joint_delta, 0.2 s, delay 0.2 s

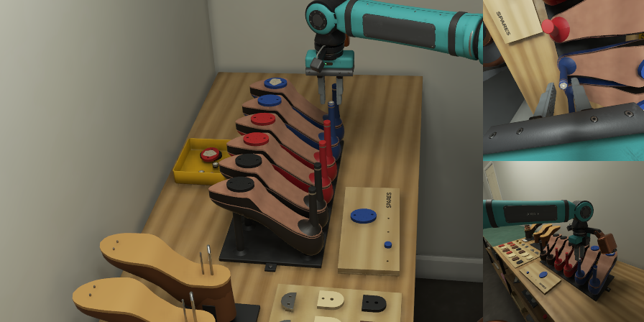R joints 19 2 90 0 87 64, 649 -200 205, 0 0 -100, 99 13 0, 29. Base. Camera 216 1468 1174, 32 -77 -55, -94 -33 -8

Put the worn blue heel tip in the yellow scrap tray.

R500499506500494500500 B500500500
